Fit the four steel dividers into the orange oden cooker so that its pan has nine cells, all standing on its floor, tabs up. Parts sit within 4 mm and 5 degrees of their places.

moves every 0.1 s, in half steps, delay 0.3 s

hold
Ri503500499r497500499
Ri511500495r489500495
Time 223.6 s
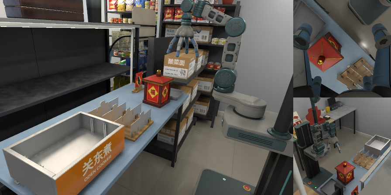C522 R558534533500600500452500412160t500407658i593500658m500593658r407500658e616493499

Ri518500490r482500490
Ri521500487r479500487
hold
Ri513500491r487500491
Ri508500493r491500493
Ri507500494r493500494
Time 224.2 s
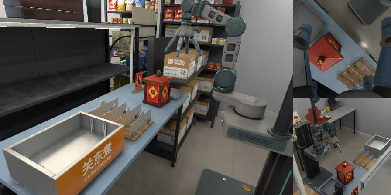C522 R558534533500600500453500412160t500407658i614500646m500593658r386500646e616493499

hold
R500494500
R500480500e500482500
R500464500e500464500
R500456500e500454500
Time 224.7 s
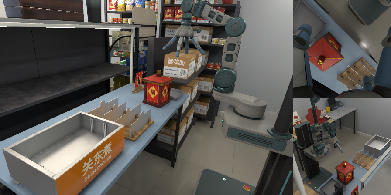C522 R558534533500600500452500412160t500407658i623500639m500593658r377500639e616493499

R500460500e501456499
R500474500e501468499
Re503486500
R500498500
hold
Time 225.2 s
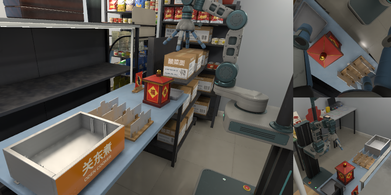C522 R558524533500600500453500412160t500407658i624500639m500593658r376500639e616484499

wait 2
B500500501
B501500506
B502500515
B504500525
R499500499 B505500533
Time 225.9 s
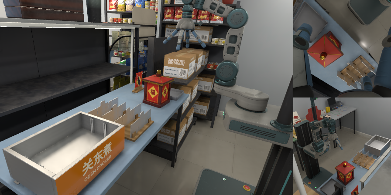C522 R557524533500600500453500412160t500407658i624500639m500593658r376500639e616483499

R499500499 B506500541
B507500548
B508500555
R499500499 B509501561
B510501566
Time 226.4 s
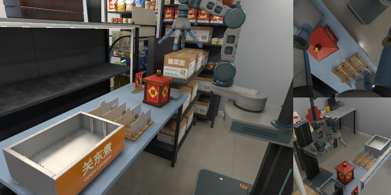C522 R546524520500600500465500406160t500407658i624500639m500593658r376500639e608483494

B511501571
B511501574
B512501578
B512501580
B512501582
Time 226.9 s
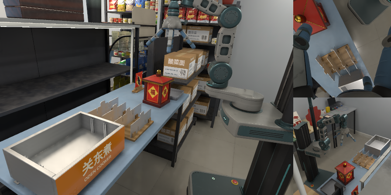C522 R530524494500600500487500401160t500407658i624500639m500593658r376500639e596483482

R501500499 B512501582
B512501581
B512501579
B512501576
B511501573
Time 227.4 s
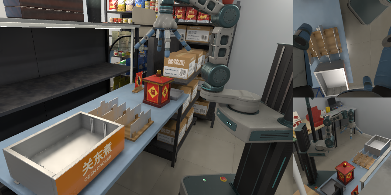C522 R519524456500600500518500402160t500407658i624500639m500593658r376500639e586483465

B510501569
B510501564
B509501557
B508501550
B506501543
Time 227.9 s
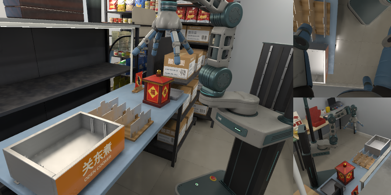C522 R520524420500600500545500411160t500407658i624500639m500593658r376500639e581483447

R499498501 B505501536
B504500529
R499500501 B503500520
B502500511
R500500503 B503500505
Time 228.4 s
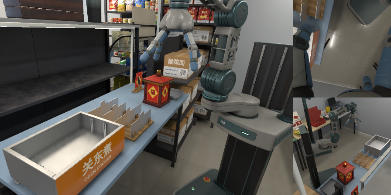C522 R525524399500600500559500420160t500407658i624500639m500593658r376500639e580483437

B510500508
B522501518
B535501528
B547502534
B555502539
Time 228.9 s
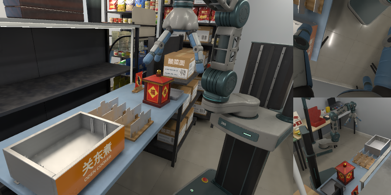C522 R525524392500600500563500422160t500407658i624500639m500593658r376500639e578483431

B559502544
B561503546
R501500499 B560503547
B555502542
B548502535
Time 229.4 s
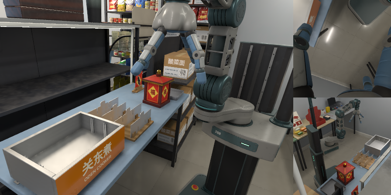C522 R515524357500600500574500433160t500407658i624500639m500593658r376500639e561483402

B538501529
B526501519
R502498504 B512500508
hold
hold
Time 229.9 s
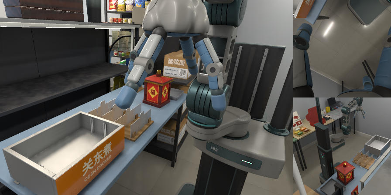C522 R511524323500600500583500444160t500407658i624500639m500593658r376500639e550483377

hold
R499500499
hold
hold
hold
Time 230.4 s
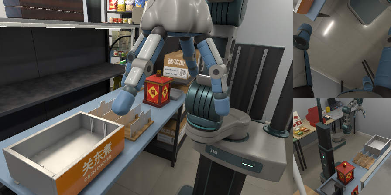C522 R511524322500600500583500444160t500407658i624500639m500593658r376500639e550483377

hold
hold
R499500501
R485504510500510500500
R454512528500530500500
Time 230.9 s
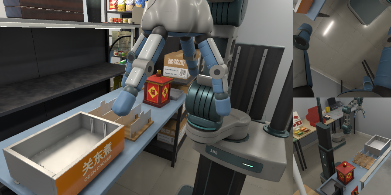C522 R511524322500600500583500445160t500407658i624500639m500593658r376500639e550483377

R415524557500556500500
R382536595500584500500
R360548638500608500500
R353556686500626500500
R360564734501642501500
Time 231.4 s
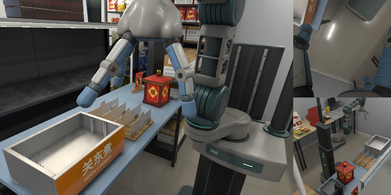C522 R495529333500600500557500418160t500407658i624500639m500593658r376500639e546484379

R386570776501652501500
R426574803501658501500
R476576815500658503500
R524570802500650503500
R563562773503636503500
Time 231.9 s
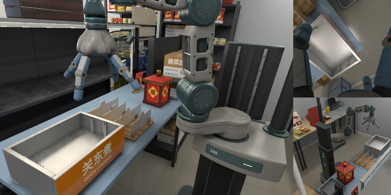C522 R463546394501600500438501422160t500407658i624500639m500593658r376500638e534484394

R584556730504620501500
R589546682503598500500
R578534627503572500500
R551520574503546500500
R523508531
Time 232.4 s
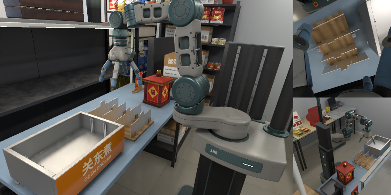C522 R477561460500600499403500526160t500407658i624500639m500593658r376500638e533485416

hold
R500500500501500499500
hold
hold
R498508496t500509500m500491500
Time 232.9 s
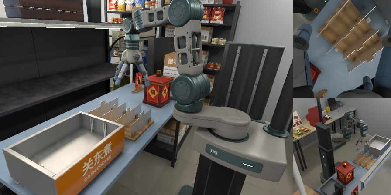C522 R484564470500600500411500545160t500407658i624500639m500593658r376500638e533485420

R496518493t500512500m500488500
R494530489t500511500m500489500
R495536487t500511499m500490499
R495538487t500511500m500489500
R494538486t500511500m500489500
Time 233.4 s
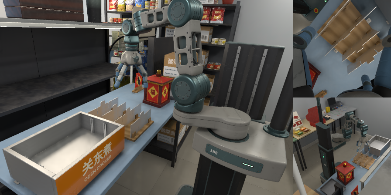C522 R483568469500600500411500545146t500418658i624500639m500583658r376500638e533486419

R494538486t500512500m500489500
R495538487t500511500m500489500
R496540490t500511500m500489500
R496540490501500501500t500512500m500489500
R496540490t500512500m500489500
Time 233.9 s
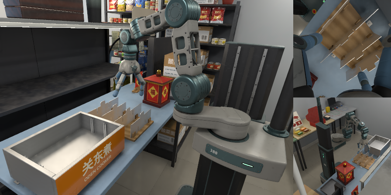C522 R482578465501600500411501545113t500435658i624500639m500568658r376500638e530486419

R497540492t500512500m500489500
R498540496t500512500m500488500
R500540497t500512500m500488500
R499532499t500513500m500487500
R499524499t500513500m500487500
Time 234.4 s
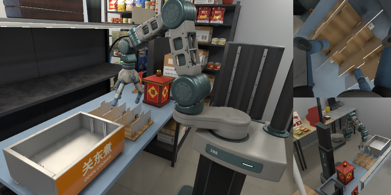C522 R481589463500600500411500545080t500453658i624500639m500552658r376500638e527488421

R500514500t500513500m500487500
Rt500513500m500487500
Rt500512500m500487500
Rt500506500m500487500
Rt500502499m500496499
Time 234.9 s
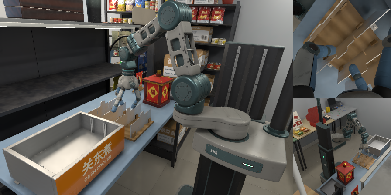C522 R481594463500600500411500545041t500473658i624500639m500533658r376500638e525489422

Rt500510496i499500501m500486494r501500501
Rt500502500i500500499m500495500r500500499
R500508500t500506497i499500501m500489495r501500501
R500524500499502501500t500501502i501500499m500500502r499500499
R500536500m500499501
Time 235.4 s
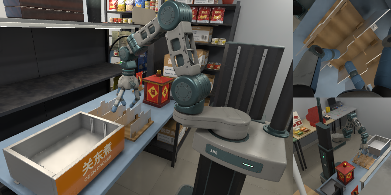C522 R481594463500600500411500545013t500485656i623500639m500517655r377500639e525489422

R500538503t500501502m500501503
R500528500t500504500m500498501
R501514499t500505500m500497501
Rt500505500m500496500
Rt500505500m500496500
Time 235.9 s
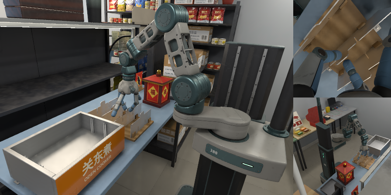C522 R481602463500600500411500546010t500487657i624500638m500516657r376500638e522491426

Rt500504500m500495500
Rm500495500
Rt500507496i499500501m500490494r501500501
Rt500517488i496500503m500475482r504500503
R500492500t500527479i493500506m500463468r507500506
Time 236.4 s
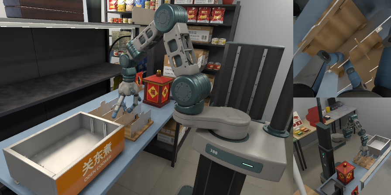C522 R481602463499600500411500546000t500493658i624500638m500511658r376500638e522491426

R500476500t500527479m500461466
R500450500i493500505r507500505
R500424500i493500505r507500505
R499404499i493500505r507500505
R497394497i493500505r507500505
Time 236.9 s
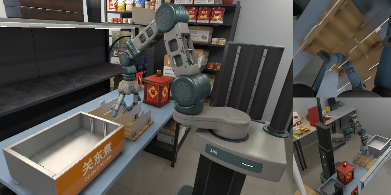C522 R481598463499600500411500546000t500495656i617500644m500509656r383500644e524489424

R494398486i493500505r507500505
R485406469i493500504r507500504
R475432445i493500504r507500504
R461466422i493500504r507500504
R454492406i493500503r507500504
